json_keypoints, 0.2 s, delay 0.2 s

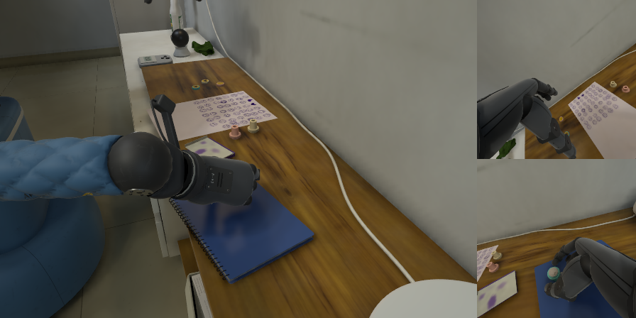R 594 -418 35, 18 70 -69, 92 -37 -14, 23, tips 17 19 124, 26 73 125, 6 44 72, -13 40 64. L 597 9 278, 0 0 -100, -100 0 0, 96, tips 17 13 122, 29 -106 123, 6 -107 125, -18 -107 121. Camera 467 -859 380, 26 80 -55, 95 -32 -2
{"right": {"points": [572.0, -502.6, 117.4, 573.7, -410.1, 37.9, 613.5, -426.2, 31.9], "thumb": [17.2, 18.5, 123.8], "index": [25.9, 73.2, 124.8], "middle": [5.6, 43.5, 72.1], "ring": [-13.2, 40.3, 64.2]}, "left": {"points": [597.1, 9.5, 397.6, 538.8, 9.4, 277.7, 654.8, 9.4, 277.4], "thumb": [16.9, 12.7, 122.0], "index": [29.1, -106.0, 123.5], "middle": [5.6, -106.9, 124.6], "ring": [-18.0, -107.0, 121.0]}}

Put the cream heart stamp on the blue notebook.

{"right": {"points": [572.1, -499.4, 125.5, 573.3, -409.5, 43.0, 613.9, -426.2, 37.3], "thumb": [16.9, 17.8, 123.8], "index": [26.3, 73.6, 124.8], "middle": [5.6, 43.5, 74.3], "ring": [-13.2, 40.5, 66.4]}, "left": {"points": [597.2, 9.7, 397.5, 538.8, 9.6, 277.7, 654.8, 9.5, 277.3]}}
